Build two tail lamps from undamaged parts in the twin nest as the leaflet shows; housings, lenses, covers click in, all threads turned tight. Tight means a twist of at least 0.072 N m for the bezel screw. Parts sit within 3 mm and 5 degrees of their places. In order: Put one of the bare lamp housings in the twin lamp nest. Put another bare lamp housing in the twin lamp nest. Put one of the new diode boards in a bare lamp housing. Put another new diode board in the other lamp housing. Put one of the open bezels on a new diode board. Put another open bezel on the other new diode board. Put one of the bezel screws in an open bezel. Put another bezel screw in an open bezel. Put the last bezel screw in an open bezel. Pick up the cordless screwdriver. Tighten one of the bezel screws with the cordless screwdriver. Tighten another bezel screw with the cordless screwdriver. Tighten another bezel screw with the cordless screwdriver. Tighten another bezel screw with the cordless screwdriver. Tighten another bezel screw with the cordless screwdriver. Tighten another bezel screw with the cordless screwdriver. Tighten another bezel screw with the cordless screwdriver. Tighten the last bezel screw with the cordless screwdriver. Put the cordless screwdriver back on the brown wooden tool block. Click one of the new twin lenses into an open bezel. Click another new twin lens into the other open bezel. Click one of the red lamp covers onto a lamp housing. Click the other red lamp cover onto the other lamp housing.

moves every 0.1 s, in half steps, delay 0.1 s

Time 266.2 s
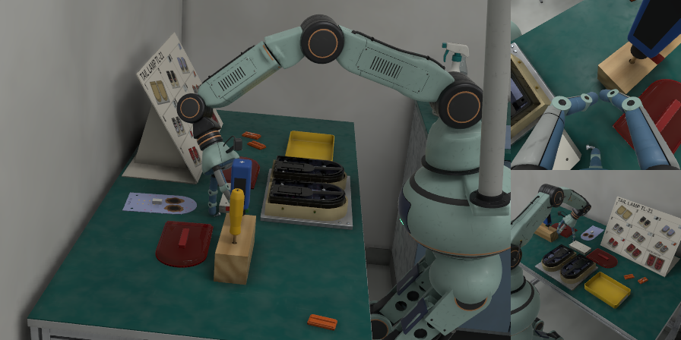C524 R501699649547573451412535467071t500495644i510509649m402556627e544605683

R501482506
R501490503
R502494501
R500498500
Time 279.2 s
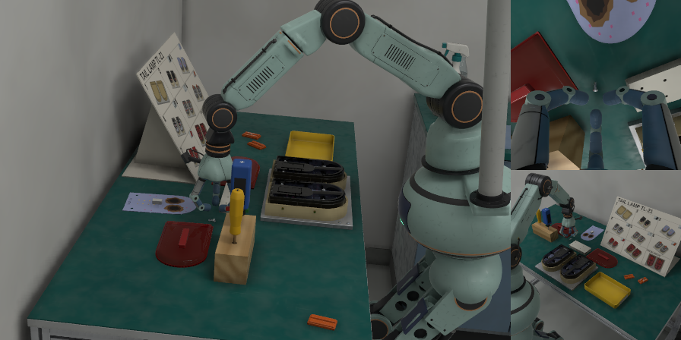C524 R487711658500600500587500550024t500480632i517510633m483510632e552592672

R500520500
R500528500
R500530500
R500528500
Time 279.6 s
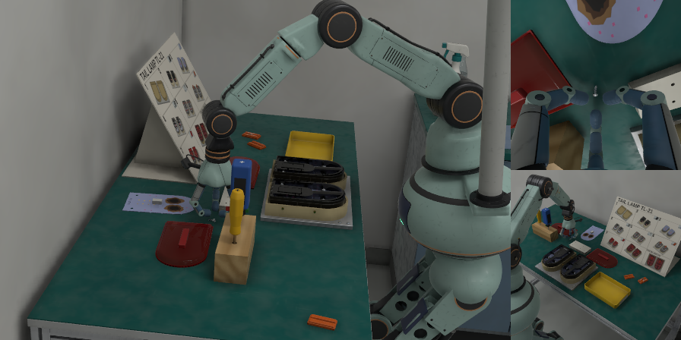C524 R487717658501600500587499550024t500480632i517510633m482510632e550595672

R500524500
R500516500
R500512500
hold
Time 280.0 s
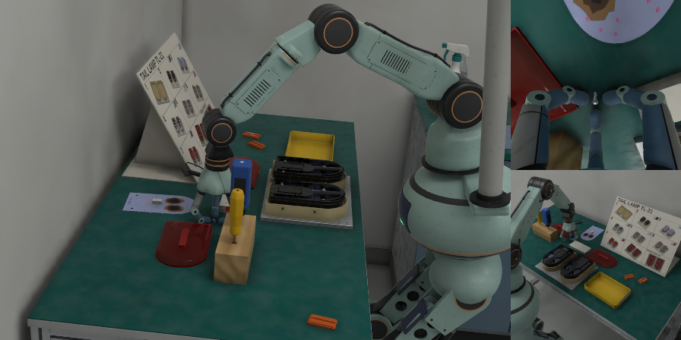C524 R487721658500600500587500550024t500480632i517510633m482510632e549598671

hold
Rt500505500i496498500m504498500
hold
Rt500505500i496498500
Rt500504500i496498500m504498500
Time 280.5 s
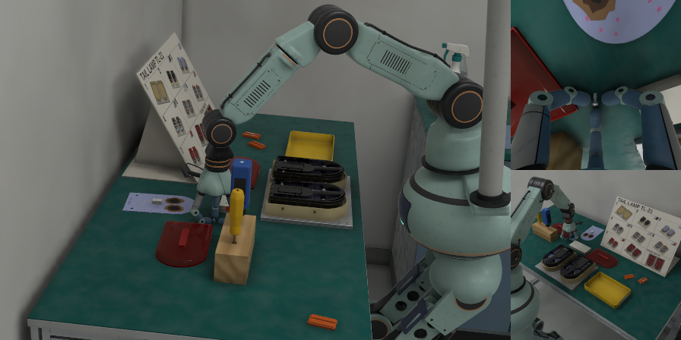C524 R487721658500600500587500550017t500484632i514508632m485509632e549598671

Rt500503500i496498500m504498500
Rt500504500i496498500m504498500
Rt500504500i496498500m504497500
Rt500504500i496498500m504497500
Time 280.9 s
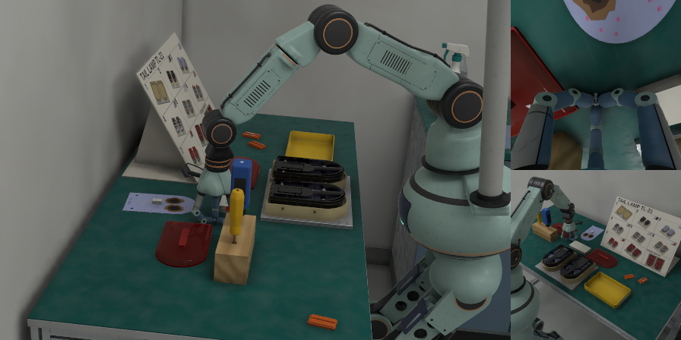C524 R487721658500600500587500550008t500489632i510506632m489507632e549598671

Rt500504500i496498500m504497500
Rt500500499i499499499m501499499
Rt500502498i497498497m503498497
hold
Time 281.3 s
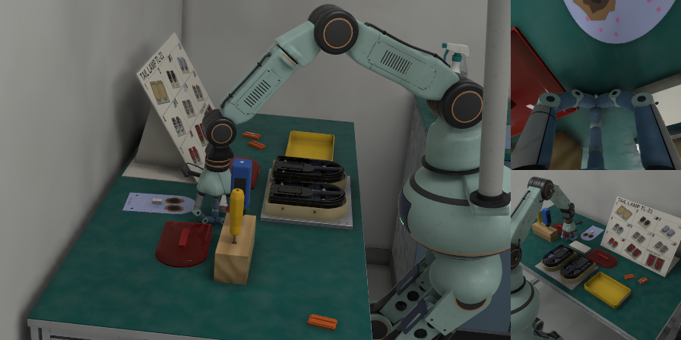C524 R487721658500600500587500550004t500490633i509505633m491505633e549598671

Rm503499498
hold
hold
hold
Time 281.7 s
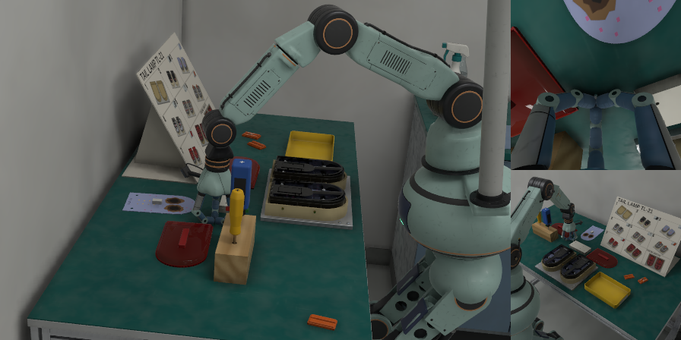C524 R487721658500600500587500550003t500491632i508505632m492505632e549598671

R500492500
R500484500
R500482500
R500482500
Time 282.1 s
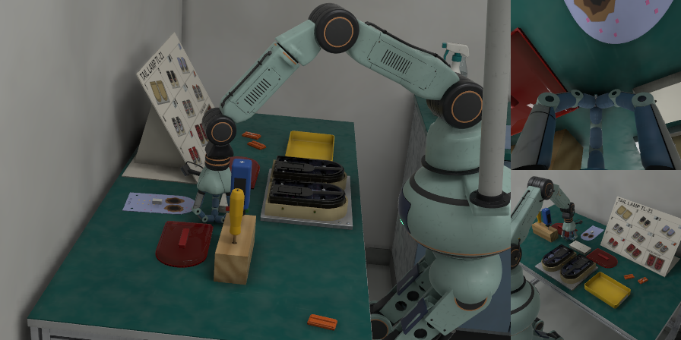C524 R487719658500600500587500550003t500491632i508504632m492505632e549596672

R500482500
R500484500
R500490500
hold
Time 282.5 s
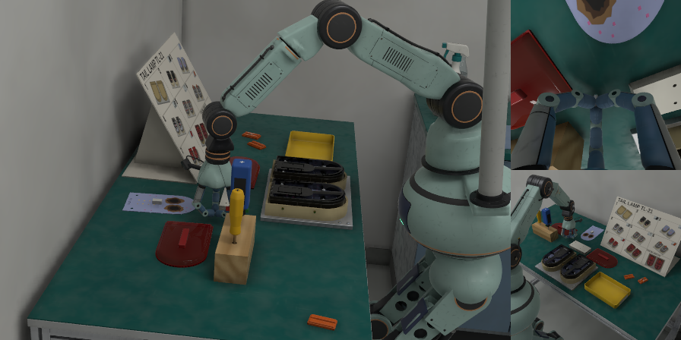C524 R487715658500600500587500550003t500491632i508504632m492505632e550594672

hold
hold
R500488500
R501476503500496500500
R502474511500478500500
